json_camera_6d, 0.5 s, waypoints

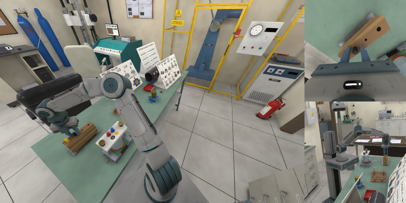R -474 196 618, 0 74 67, 92 -27 29, 31. Base. Camera 1529, 0 -75 -66
{"arm": {"position": [-0.474, 0.196, 0.618], "rotation": [-0.396, -0.613, 0.684, 0.918, -0.268, 0.292], "gripper": 0.031}, "base": [0.000, 0.000, 0.000]}

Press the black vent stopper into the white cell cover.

{"arm": {"position": [-0.474, 0.197, 0.618], "rotation": [-0.396, -0.613, 0.683, 0.918, -0.268, 0.292], "gripper": 0.000}, "base": [0.000, 0.000, 0.000]}
